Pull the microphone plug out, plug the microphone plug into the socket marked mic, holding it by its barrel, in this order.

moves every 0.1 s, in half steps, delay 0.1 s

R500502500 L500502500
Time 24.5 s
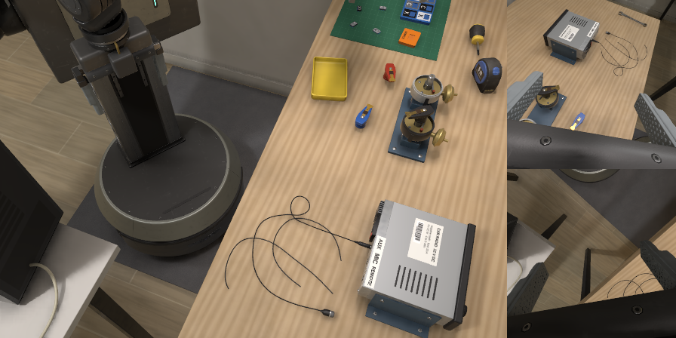C559 R441641375500600500585500553110e378547378 L553624411494558419401507512110e559619519

R501502498500502500500
R511506495500506497500
R526510491500514493500
R546514484501524488500
R566516476503536485500e529514484
R584520468504546481500e538520481
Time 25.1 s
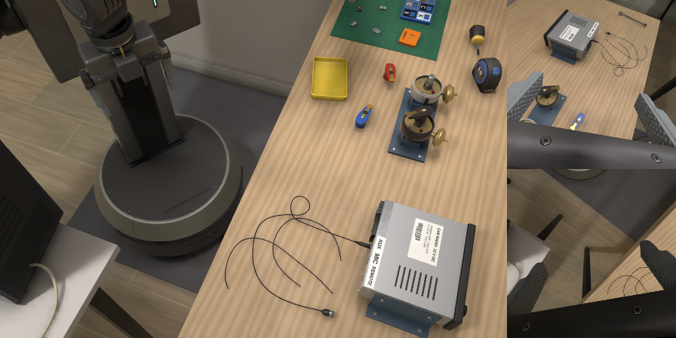C559 R446643373504600500589496545110e381548376 L553624411494558419401507512110e559619519

R597526463505554476500e543528474
R612530456508564471500e550536467
R623534447513572468500e555544463
R629538442517578466500e559550461
R634542438521584463500e561558462
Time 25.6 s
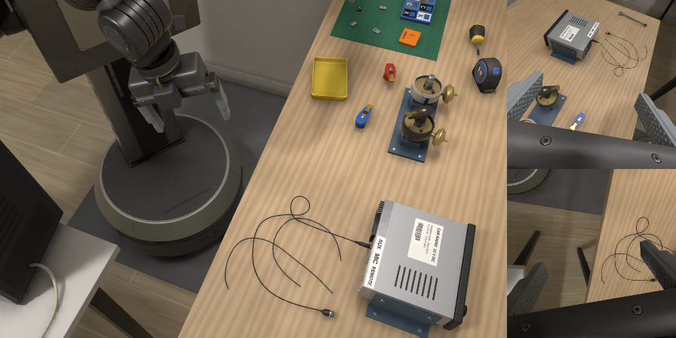C559 R474650362527596499596473490110e397560366 L553624411494558419401507512110e559619519

R634542435525586461500e561564465
R631544433527588458500e561570465
R623544433530586458500e556572469
R615544434533582457500e556574473
R606542437536578457500e551576477
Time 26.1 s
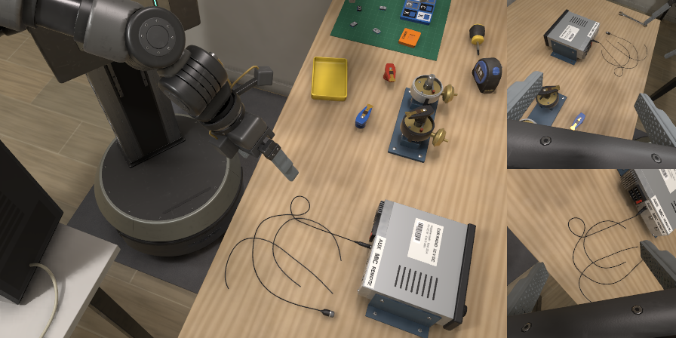C559 R504659347551586491557459429110e410574359 L553624411494558419401507512110e559619519

R595540442536574457500e544572482
R581540447534566458500e539570486
R569536451533558460500e536564491
R557532457531550463500e530554496
R546526466528544468500e522548496
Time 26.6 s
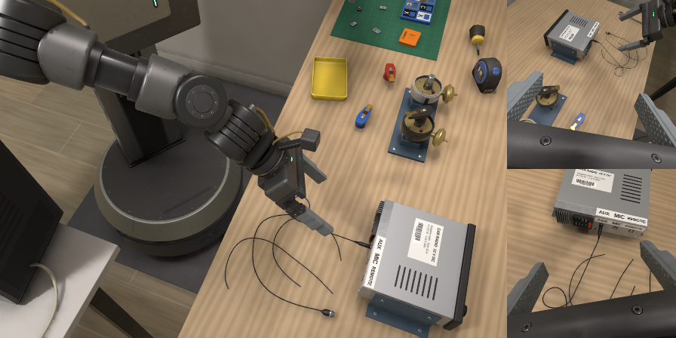C559 R528670332570568478488481403110e424597354 L553624411494558419401507512110e559619519

R535520475521534473500e517536500
R523514482517524480500e512522501
R514508488509514487500
R506504495505506493500
hold
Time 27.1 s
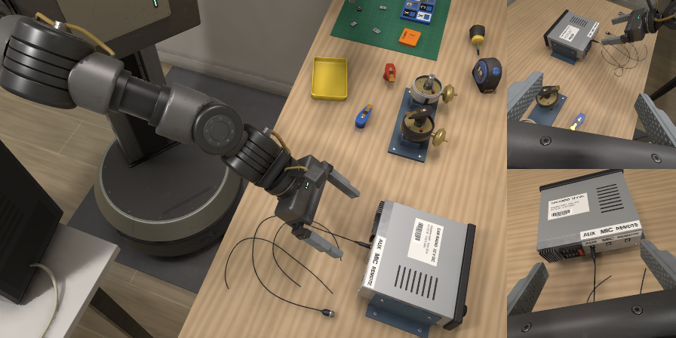C559 R534673327575559471464500407110e427604354 L553624411494558419401507512110e559619519

hold
hold
R506514499500500500460e501508498
R511526498500500500460e503528492
R517540497500500500460e509544491
R519544494500500500460e512550494
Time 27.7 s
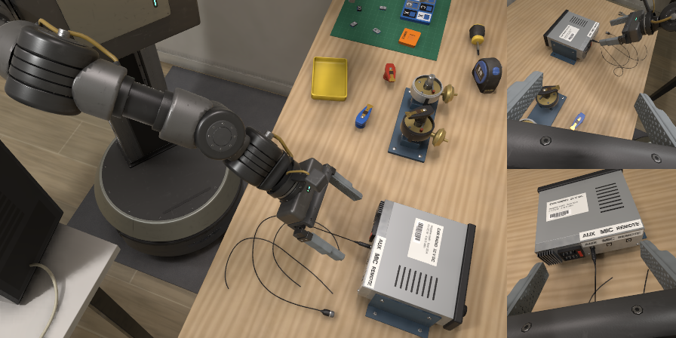C559 R536676327575559471464500407097e428610352 L553624412494558419401507512110e559619519

R521546495498500499460e514552498
R523544495498502499460e515554503
R522540493500502500460e514552505
R520534492500500500469e511546505
R515526493e507532505
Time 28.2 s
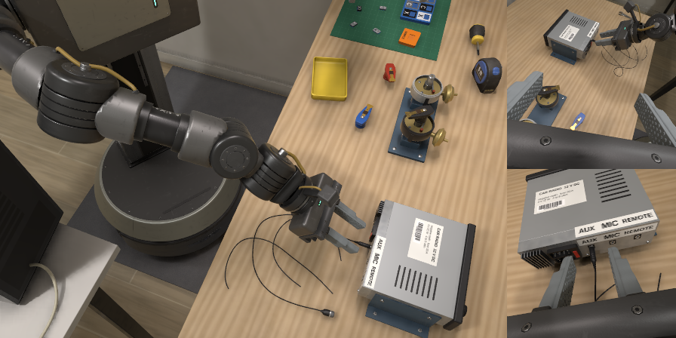C559 R542687325575559470463500407025e432625353 L553624411494558419401507512110e559619519

R511518495e507522505
R507510497e502514501
R504506498e500506500
Re498496499
R500504500
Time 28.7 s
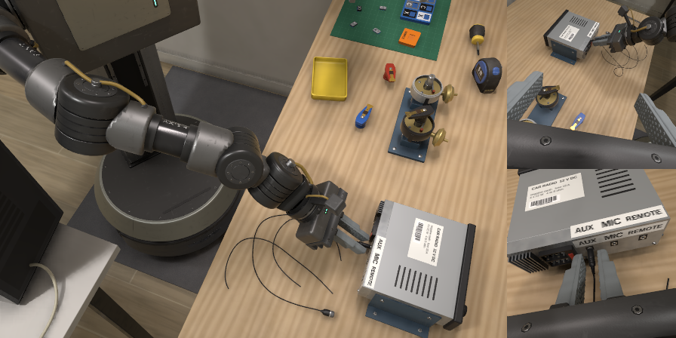C559 R544690324575559470463500407016e433630353 L553624411494558419401507512110e559619519

hold
R500504500500500500484
R500502500
hold
hold
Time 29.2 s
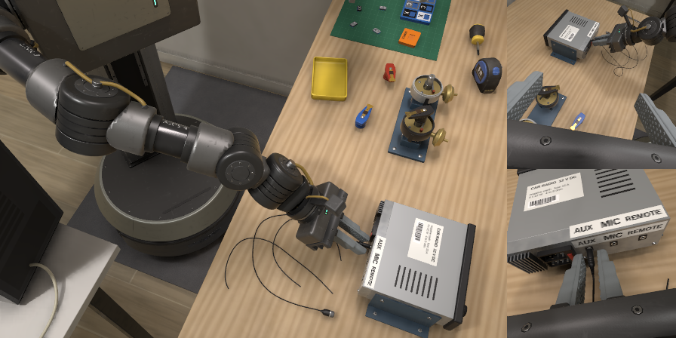C559 R544690324575559470463500407007e433630354 L553624411494558419401507512110e559619519

hold
hold
R496500502
R490500503
R487500505
R480500508
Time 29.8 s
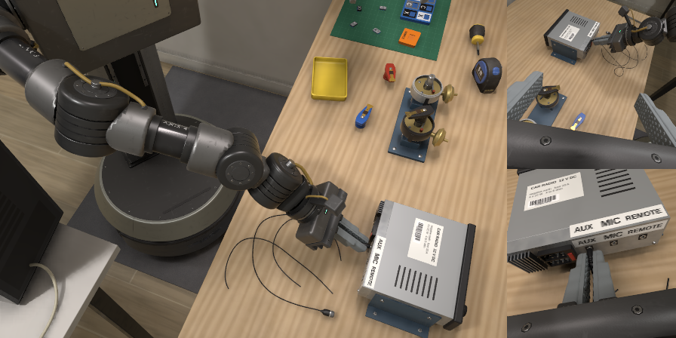C559 R543690324575558470463500407006e432629352 L554624411494558419401507512110e559619519

R479500509
R480500508
R487502505
R489504502
R488502496
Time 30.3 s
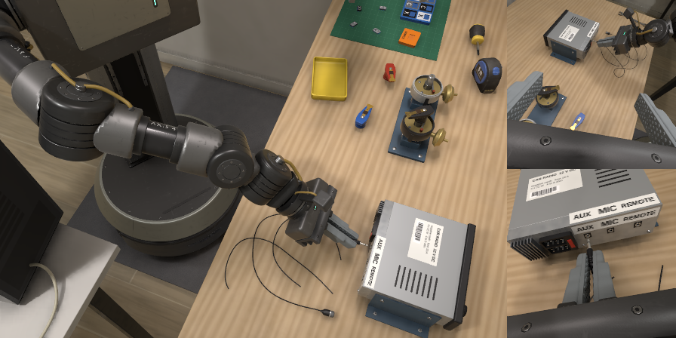C559 R539690326575559470463500407006e429627349 L553624411494558419401507512110e559619519

R487500491
R488502482
R490502476
R492504473
R497502473
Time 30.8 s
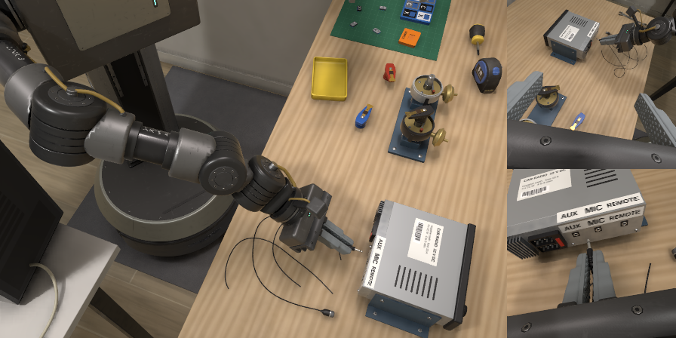C559 R536690322575559470463500407006e426626347 L553624411494558419401507512110e559619519

R501502481
R504502491
R504502498
R503502500
hold
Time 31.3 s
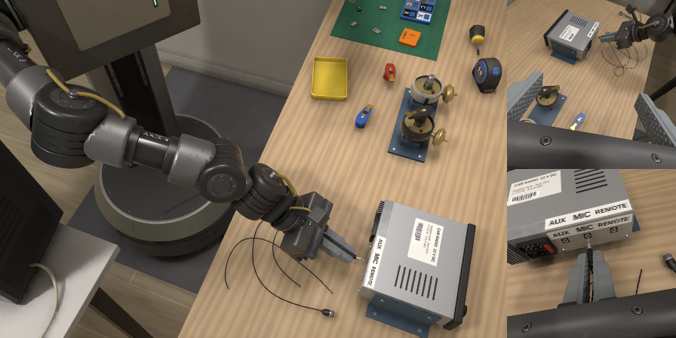C559 R537690319575559470463500407006e426627347 L553624411494558419401507512110e559619519

hold
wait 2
R504502498
R507502497
R508502496
R508502496
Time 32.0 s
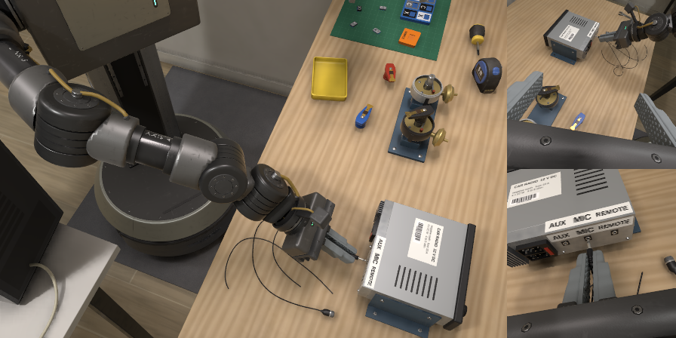C559 R538690319575559470463500407006e427628348 L553624411494558419401507512110e559619519

R511500495
R513500495
R515500493
R517500493
R515500493
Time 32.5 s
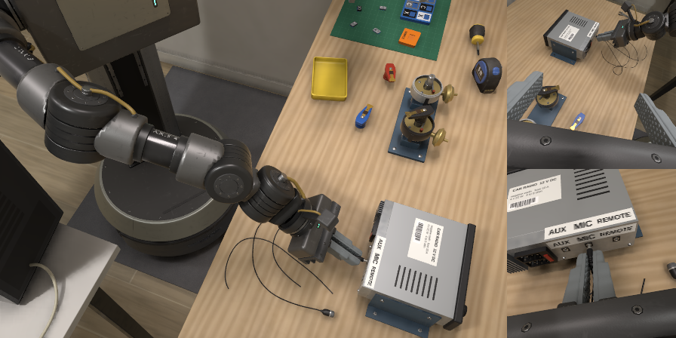C559 R540690318575559471464500407006e430630351 L553624411494558419401507512110e559619519

R516500492
hold
R509500494
R505500496
R501500498 L501504498
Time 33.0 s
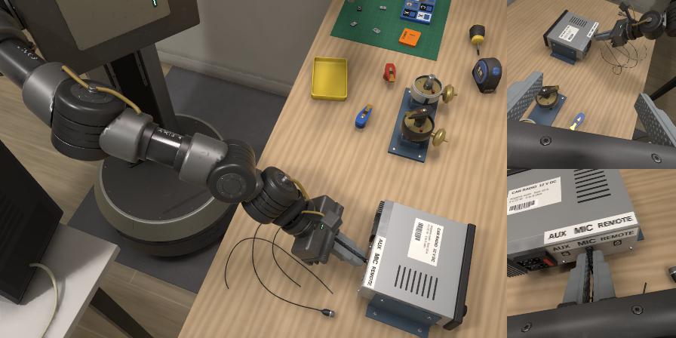C559 R541690317575559471464500407006e431631352 L553624411494558419401507512110e559619519

R498500499
R497500500
hold
R497500500
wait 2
R496500502500500500510
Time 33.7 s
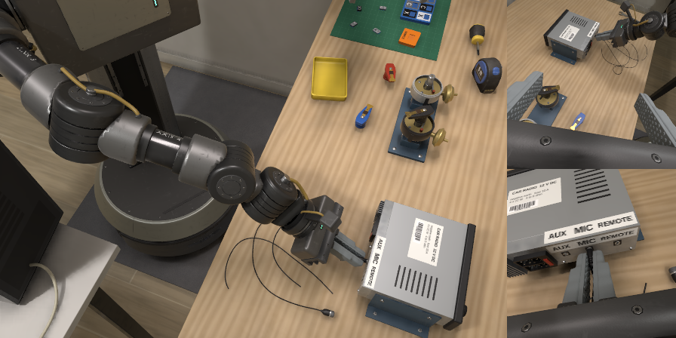C559 R541690317575559470463500407006e430630351 L553624411494558419401507512110e559619519

hold
hold
hold
R497500500
R490494503
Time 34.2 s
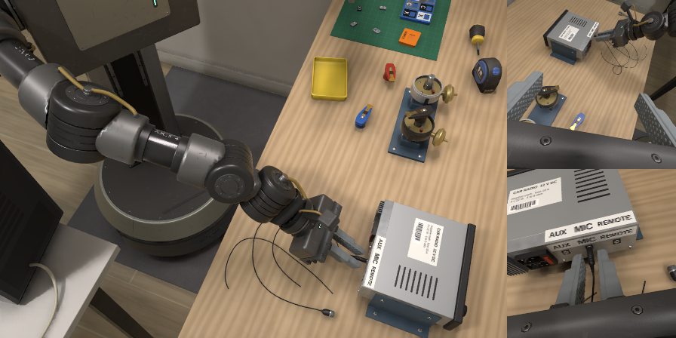C559 R540690318575559470463500407016e430630350 L553624411494558419401507512110e559619519

R485478504
R481462506
R487438511498500499534
R493418517
R500406524
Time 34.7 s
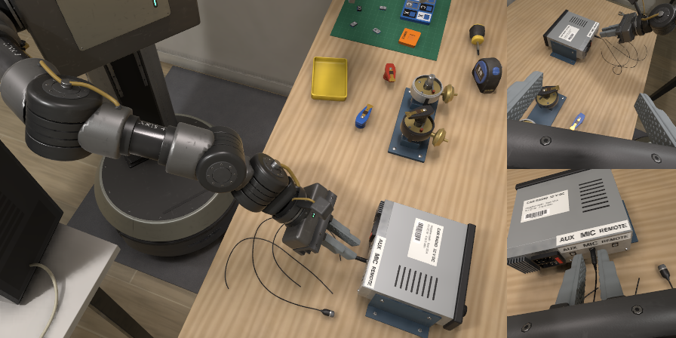C559 R537678320576558470463499407018e425619347 L553624411494558419401507512110e559619519

R503402527
R504422525
R504444518
R503472510
hold
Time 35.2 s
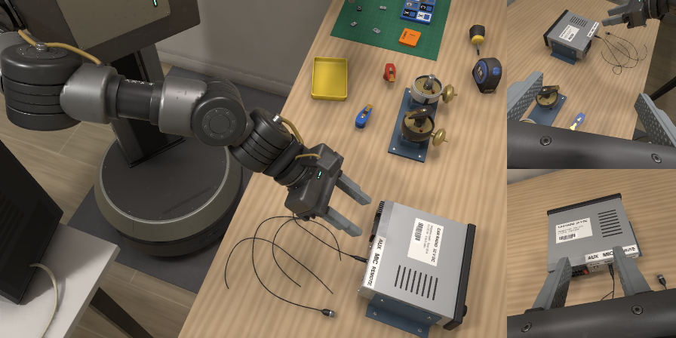C559 R538660325575558470463499407050e424608349 L553624411494558419401507512110e559619519

hold
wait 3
R500504500
hold
hold
hold
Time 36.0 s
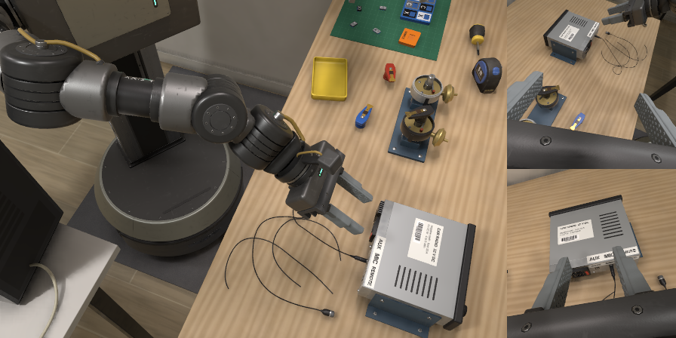C559 R538660325575558470463499407050e425608350 L553624411494558419401507512110e559619519

hold
hold
hold
hold
hold
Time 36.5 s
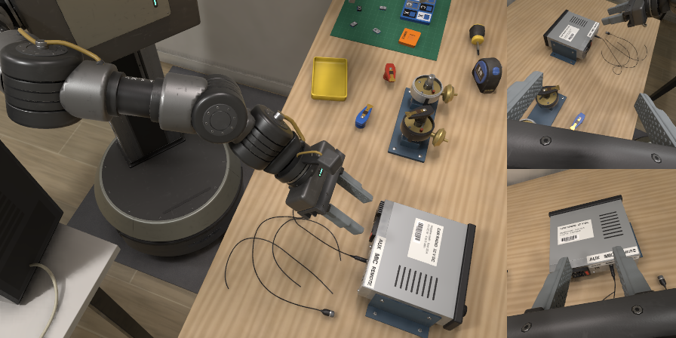C559 R538660325575558470463499407050e425608350 L553624411494558419401507512110e559619519

hold
hold
hold
hold
hold
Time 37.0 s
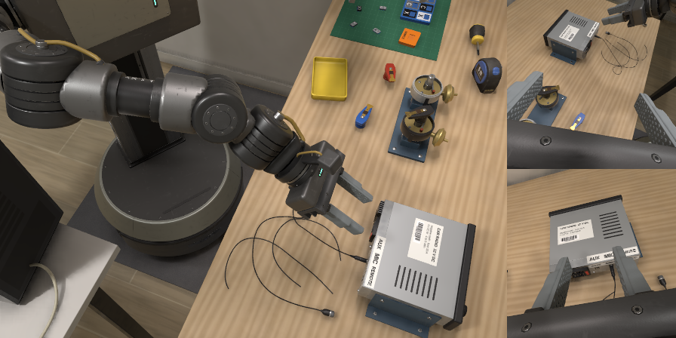C559 R538660325575558470463499407050e425608350 L553624411494558419401507512110e559619519

done
